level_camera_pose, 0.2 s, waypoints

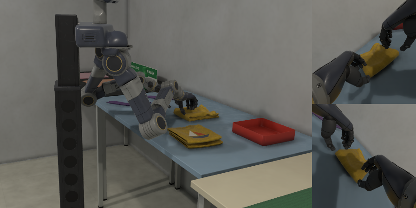R 171 499 1816, 23 93 28, 54 -36 76, 34, tips 15 22 124, 21 71 125, 4 71 125, -13 72 122, -28 74 109. L 106 500 1938, 40 91 -1, -89 39 -22, 33, tips 15 -23 124, 21 -71 125, 4 -71 125, -12 -72 122, -28 -74 109. Base. Camera 564, 1 25 97, 100 -2 0
R543625704523593528554464576034t500500500i500500500m500500500r500500500l500500500 L526625735540591499411539478033t500500500i500500500m500500500r500500500l500500500 B500500500

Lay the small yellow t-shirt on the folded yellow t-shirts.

R541625710522593530552463577034t500499500 L523625740540591500412539474034t500501500 B499494479
